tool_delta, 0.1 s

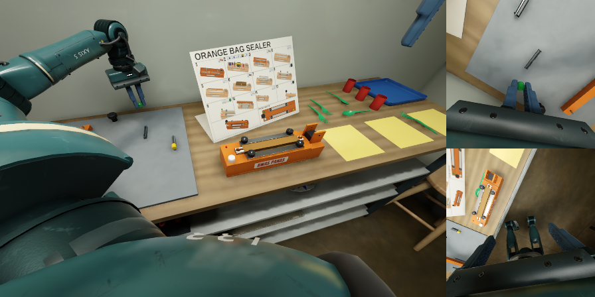R 270 47 198, 0 100 0, 82 0 -57, 110. L -300 320 541, 0 100 0, -79 0 -62, 15. Base. Head 34 46. Camera 431, 0 72 70, 100 0 0

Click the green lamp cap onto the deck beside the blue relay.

R500500500 L545482485499499507485 B500500500
